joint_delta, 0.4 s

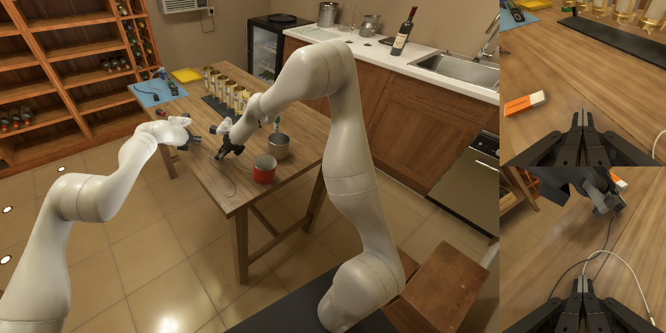R joints -1 41 5 91 -55 36 90, 700 -236 27, 42 41 -81, 70 -72 0, 0. L joints 32 72 4 31 -16 29 15, 854 -173 29, 61 -45 -65, -60 -80 0, 0. Camera 17 -36 650, 64 -32 -70, -45 -89 0

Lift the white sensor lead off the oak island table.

R545446526556496477455501 L500503501499500502499500
